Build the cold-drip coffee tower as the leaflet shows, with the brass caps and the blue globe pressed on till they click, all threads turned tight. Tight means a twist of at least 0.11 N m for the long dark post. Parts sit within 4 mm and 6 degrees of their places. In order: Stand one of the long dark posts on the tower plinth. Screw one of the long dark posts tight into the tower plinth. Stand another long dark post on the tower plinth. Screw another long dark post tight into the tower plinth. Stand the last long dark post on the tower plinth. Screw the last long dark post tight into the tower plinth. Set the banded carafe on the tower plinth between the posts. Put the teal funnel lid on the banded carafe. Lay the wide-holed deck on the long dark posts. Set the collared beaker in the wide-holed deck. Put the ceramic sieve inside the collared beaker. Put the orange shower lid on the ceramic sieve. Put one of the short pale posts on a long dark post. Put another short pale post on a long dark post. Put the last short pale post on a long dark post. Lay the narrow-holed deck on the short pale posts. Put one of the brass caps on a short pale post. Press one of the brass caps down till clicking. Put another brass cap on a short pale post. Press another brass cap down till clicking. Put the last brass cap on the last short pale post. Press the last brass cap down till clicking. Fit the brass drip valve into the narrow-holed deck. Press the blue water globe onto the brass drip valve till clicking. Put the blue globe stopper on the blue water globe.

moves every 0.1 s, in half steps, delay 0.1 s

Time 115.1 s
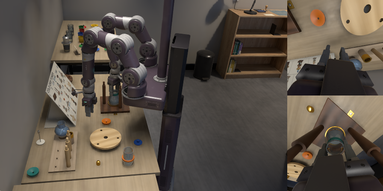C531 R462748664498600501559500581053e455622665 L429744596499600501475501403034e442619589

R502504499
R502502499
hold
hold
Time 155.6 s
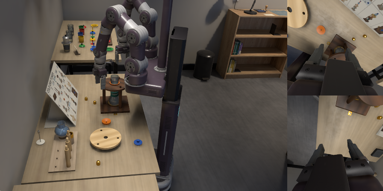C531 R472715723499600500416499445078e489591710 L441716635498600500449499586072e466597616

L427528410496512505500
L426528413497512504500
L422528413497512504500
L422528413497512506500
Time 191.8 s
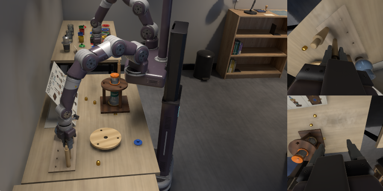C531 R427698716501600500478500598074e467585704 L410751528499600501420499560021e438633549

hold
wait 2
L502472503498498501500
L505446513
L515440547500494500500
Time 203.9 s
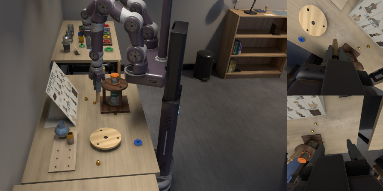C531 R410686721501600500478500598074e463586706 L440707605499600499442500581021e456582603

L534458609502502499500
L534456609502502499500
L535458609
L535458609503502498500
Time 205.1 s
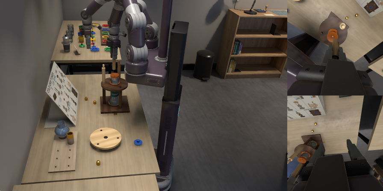C531 R410686722501600500478500598074e463587706 L461682670500600499445501583021e481573629

L502498499
hold
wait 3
R503496496 L503500496
hold
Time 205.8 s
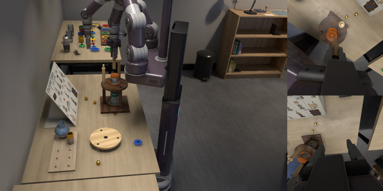C531 R410686721501600500478500598074e463587706 L461682671500600499445501583021e481573629

hold
R501498497 L501498497
hold
B498500504
B494499516
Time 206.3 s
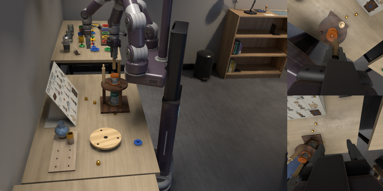C531 R410685721501600500478500598074e463586705 L461682671500600499445501584021e481573629

B488497533
B483495548
B479494559
L503498498501502502500 B477494565
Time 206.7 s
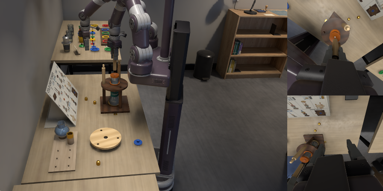C531 R408686711501600500469500595074e463586700 L463682665501600499438501578021e487573625

B477494565
B479494560
B482495550
B487497536
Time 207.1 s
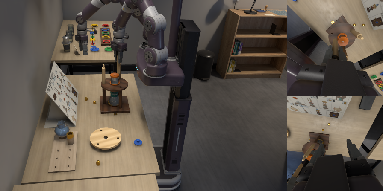C531 R407685689500600500452500588074e462586689 L470682654500600500424500566021e501573620

B494498519
hold
hold
hold
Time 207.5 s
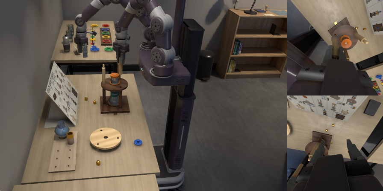C531 R408685681500600500446500584074e462586684 L472682651500600500420500560021e506573619

hold
hold
hold
hold
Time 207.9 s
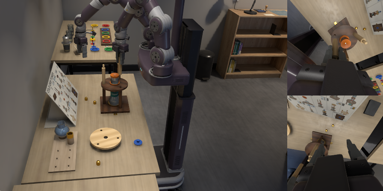C531 R407685681501600500446500584074e462586685 L472682651500600500420500560021e506573619

hold
R498480497495518512500 L503526496
R495458496489538525500 L504554495
R494444497486552533500 L507556496
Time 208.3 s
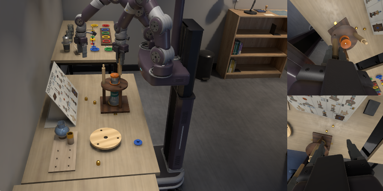C531 R407685681499600500447500585074e464585685 L472682651500600500420500560021e504574620

R488438500488556536500 L505546497
R487448501493546532500 L503526498
R487462498495534524500
R492480498498518513500
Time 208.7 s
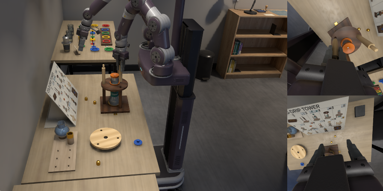C531 R404672681471596496486500599074e476576686 L472694651500600500420500560021e500579624

hold
hold
L502498499
L502500499
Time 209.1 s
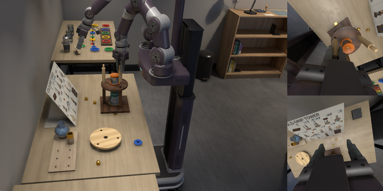C531 R402670681466594498494500600074e478575686 L472694651500600500420500560021e500579624

L504516503502498499500
L505532504
L504534503
L503526501
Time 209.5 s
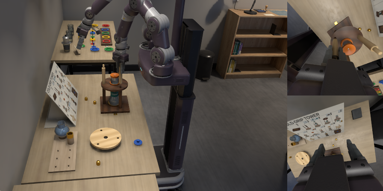C531 R403670681466594498494500600074e478575686 L472698651501600500420500559021e498581626

L503520498
L503518498
L503516498
L502514499
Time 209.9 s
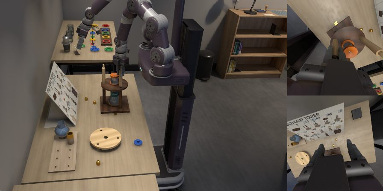C531 R403670681466594498494500600074e478574686 L472704651501600500420500559021e495585629

L502514499
L502512499
L502506499
hold
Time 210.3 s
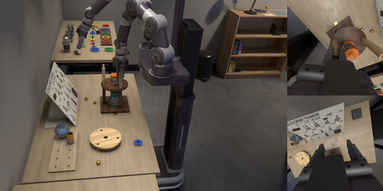C531 R402670681466594498494500600074e478575686 L472707651500600500419500559021e494587630

hold
L503500498500500500515
hold
hold
L502498499
